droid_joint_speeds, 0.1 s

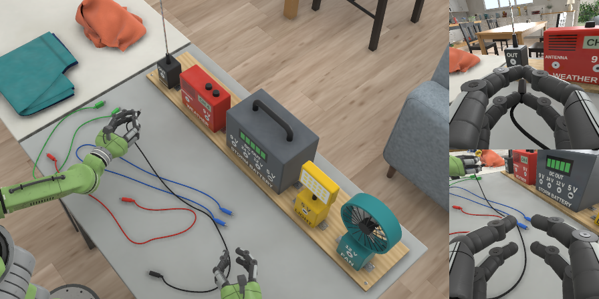R joints 45 -5 67 18 116 -126 30, 517 -305 135, 49 83 -27, 86 -51 0, 15, tips 18 -15 146, 18 16 147, -18 15 147, -18 -16 147. L joints -13 -38 58 59 70 43 -4, 583 232 118, 91 40 -7, 39 -91 -12, 0, tips 18 3 146, 18 -6 147, -18 -11 148, -18 6 146. Torso joints 683. Base. Camera 182 -676 1331, 36 44 -82, 77 -64 0

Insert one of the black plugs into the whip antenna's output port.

[0.00, 0.00, 0.00, 0.00, 0.00, 0.00, 0.00, 0.88, 0.000, 0.000, 0.000, 0.000, 0.000, 0.000, 0.000, 0.000, 0.000, 0.000, 0.000, 0.000, 1.00, 0.24, -0.03, -0.15, 0.29, -1.60, 0.42, 1.00, 0.000, 0.000, 0.000, 0.000, 0.000, 0.000, 0.000, 0.000, 0.000, 0.000, 0.000, 0.000, 0.000, 0.000, 0.000, 0.00]
